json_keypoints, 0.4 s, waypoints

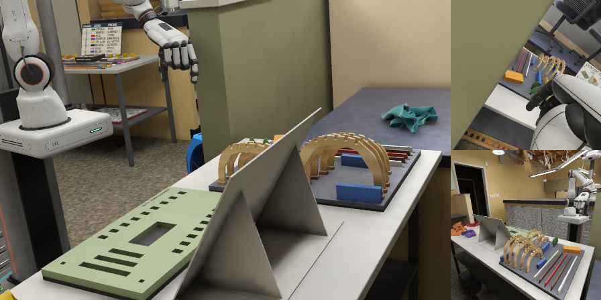R 417 301 245, -1 0 -100, 100 5 -1, 72, tips 22 1 177, 22 128 178, 9 62 105, -14 57 94, -30 56 85. Base. Camera 1762 -983 575, -64 70 -31, 76 65 -10
{"arm": {"points": [418.4, 300.6, 364.8, 371.1, 298.5, 245.3, 463.2, 303.1, 244.3], "thumb": [21.6, 1.5, 176.6], "index": [21.8, 128.0, 178.3], "middle": [8.6, 62.1, 105.5], "ring": [-13.7, 56.7, 93.9], "little": [-30.1, 55.5, 85.0]}, "base": [0.0, 0.0, 0.000]}

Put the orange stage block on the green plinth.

{"arm": {"points": [544.7, 265.6, 322.9, 512.4, 259.3, 202.8, 577.5, 272.9, 203.0], "thumb": [21.3, 20.4, 176.6], "index": [21.6, 110.8, 178.3], "middle": [8.5, 61.7, 106.1], "ring": [-13.8, 56.5, 94.6], "little": [-29.8, 55.6, 84.8]}}
